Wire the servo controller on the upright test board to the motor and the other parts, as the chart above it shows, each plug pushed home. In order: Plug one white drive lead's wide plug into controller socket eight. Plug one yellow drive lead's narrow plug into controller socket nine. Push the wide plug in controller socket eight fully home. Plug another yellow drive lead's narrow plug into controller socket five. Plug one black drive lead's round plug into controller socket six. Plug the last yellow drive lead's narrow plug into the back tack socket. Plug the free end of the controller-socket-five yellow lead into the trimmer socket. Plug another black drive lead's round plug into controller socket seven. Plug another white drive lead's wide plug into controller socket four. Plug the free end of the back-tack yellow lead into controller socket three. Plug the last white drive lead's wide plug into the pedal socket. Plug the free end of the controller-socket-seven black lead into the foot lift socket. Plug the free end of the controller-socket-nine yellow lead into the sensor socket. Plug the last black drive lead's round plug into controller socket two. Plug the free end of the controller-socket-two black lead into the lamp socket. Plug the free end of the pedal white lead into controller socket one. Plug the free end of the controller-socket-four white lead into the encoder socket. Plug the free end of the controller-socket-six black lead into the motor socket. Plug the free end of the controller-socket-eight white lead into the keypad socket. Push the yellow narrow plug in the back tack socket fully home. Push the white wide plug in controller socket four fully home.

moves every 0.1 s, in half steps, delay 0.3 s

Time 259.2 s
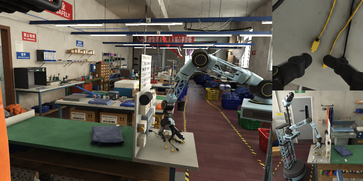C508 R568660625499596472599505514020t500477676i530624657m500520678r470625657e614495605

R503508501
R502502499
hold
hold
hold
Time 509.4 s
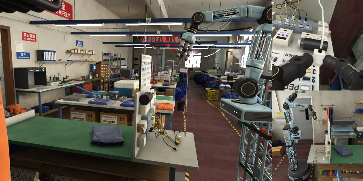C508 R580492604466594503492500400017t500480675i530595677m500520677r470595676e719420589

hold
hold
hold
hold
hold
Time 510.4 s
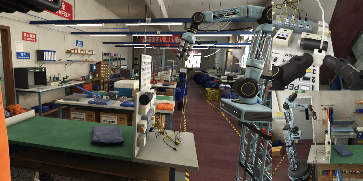C508 R580492604466594503492500400017t500480675i530595677m500520677r470595676e719420589

hold
hold
hold
hold
hold
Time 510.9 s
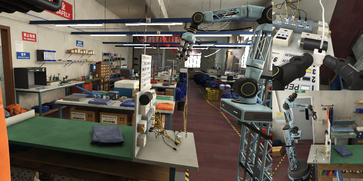C508 R580492604466594503492500400017t500480675i530595677m500520677r470595676e719420589

hold
hold
hold
hold
hold
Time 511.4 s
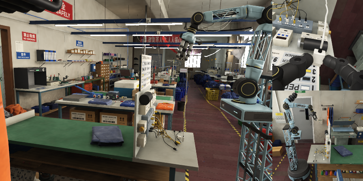C508 R580492604466594503492500400017t500480675i530595677m500520677r470595676e719420589

hold
hold
hold
hold
hold
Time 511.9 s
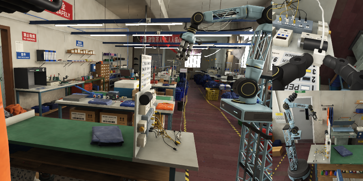C508 R580492604466594503492500400017t500480675i530595677m500520677r470595676e719420589

hold
hold
hold
hold
hold
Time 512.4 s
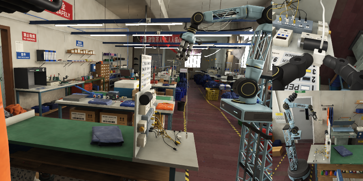C508 R580492604466594503492500400017t500480675i530595677m500520677r470595676e719420589

hold
hold
hold
hold
hold
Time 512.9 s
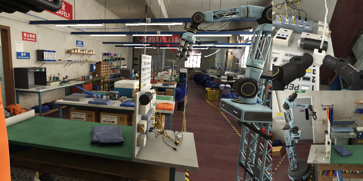C508 R580492604466594503492500400017t500480675i530595677m500520677r470595676e719420589

hold
hold
hold
hold
hold
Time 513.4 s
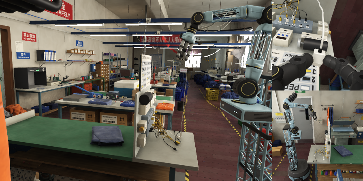C508 R580492604466594503492500400017t500480675i530595677m500520677r470595676e719420589

hold
hold
hold
hold
hold
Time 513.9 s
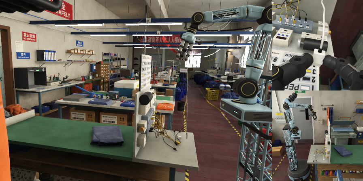C508 R580492604466594503492500400017t500480675i530595677m500520677r470595676e719420589

hold
hold
hold
hold
hold
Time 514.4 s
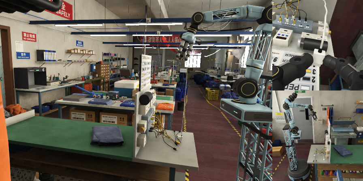C508 R580492604466594503492500400017t500480675i530595677m500520677r470595676e719420589

hold
hold
hold
hold
hold
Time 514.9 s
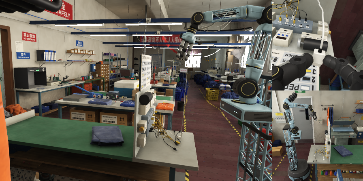C508 R580492604466594503492500400017t500480675i530595677m500520677r470595676e719420589

hold
hold
hold
hold
hold
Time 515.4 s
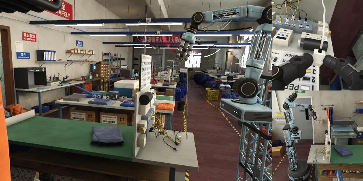C508 R580492604466594503492500400017t500480675i530595677m500520677r470595676e719420589

hold
hold
hold
hold
hold
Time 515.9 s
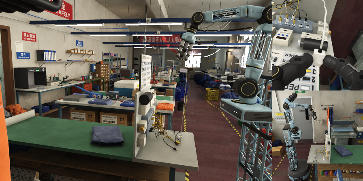C508 R580492604466594503492500400017t500480675i530595677m500520677r470595676e719420589

hold
hold
hold
hold
hold
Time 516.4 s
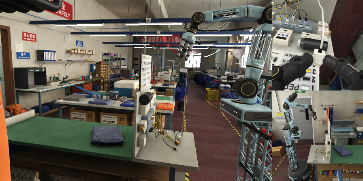C508 R580492604466594503492500400017t500480675i530595677m500520677r470595676e719420589

hold
hold
hold
hold
hold
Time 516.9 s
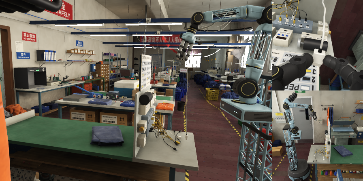C508 R580492604466594503492500400017t500480675i530595677m500520677r470595676e719420589

hold
hold
hold
hold
hold
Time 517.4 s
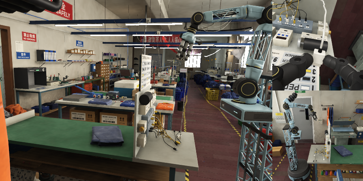C508 R580492604466594503492500400017t500480675i530595677m500520677r470595676e719420589

hold
hold
hold
hold
hold
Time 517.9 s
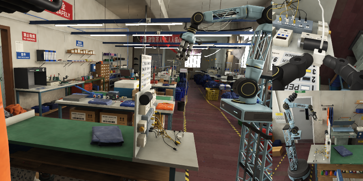C508 R580492604466594503492500400017t500480675i530595677m500520677r470595676e719420589

hold
hold
hold
hold
hold
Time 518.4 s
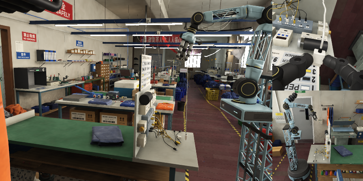C508 R580492604466594503492500400017t500480675i530595677m500520677r470595676e719420589

hold
hold
hold
hold
hold
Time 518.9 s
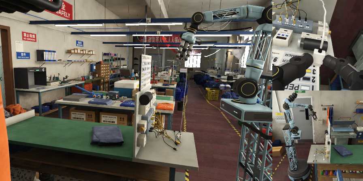C508 R580492604466594503492500400017t500480675i530595677m500520677r470595676e719420589

hold
hold
hold
hold
hold
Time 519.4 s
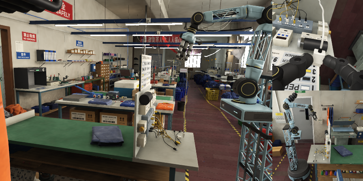C508 R580492604466594503492500400017t500480675i530595677m500520677r470595676e719420589

hold
hold
hold
hold
hold
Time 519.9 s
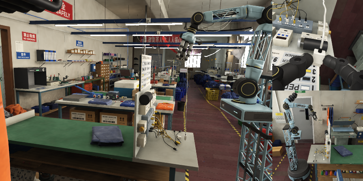C508 R580492604466594503492500400017t500480675i530595677m500520677r470595676e719420589

hold
hold
hold
hold
hold
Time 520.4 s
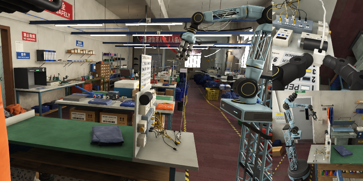C508 R580492604466594503492500400017t500480675i530595677m500520677r470595676e719420589

hold
hold
hold
hold
hold
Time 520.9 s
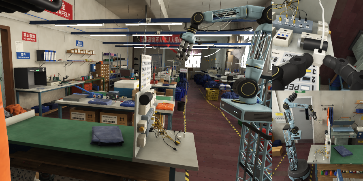C508 R580492604466594503492500400017t500480675i530595677m500520677r470595676e719420589

hold
hold
hold
R503504503500496500500
R508508508500490500500
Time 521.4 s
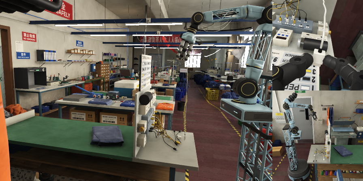C508 R580492604466594503492500400017t500480675i530595677m500520677r470595676e719420589

R515514513500480500500
R519520518499474498500t500511496m500486495
R521524519499470498500
R522526521500468500500t500513495m500482493
R524526520500468500500t500515494m500479492
